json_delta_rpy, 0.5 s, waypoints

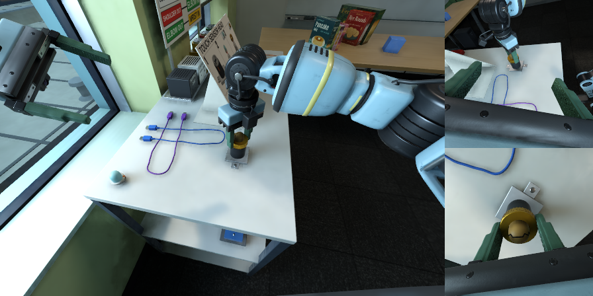R 566 -70 70, 0 0 -100, 50 -87 0, 51. L 504 207 277, 4 -91 -42, -89 16 -43, 110. Base. Camera 218 -4 428, 66 -3 -75, -5 -100 0

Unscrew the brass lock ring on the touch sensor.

{"right": {"position": {"x": -0.3, "y": -0.2, "z": 3.2}, "rotation": {"roll": -0.2, "pitch": 0.0, "yaw": 0.7}, "grip": 0.60}, "left": {"position": {"x": -0.4, "y": -0.1, "z": 0.0}}}
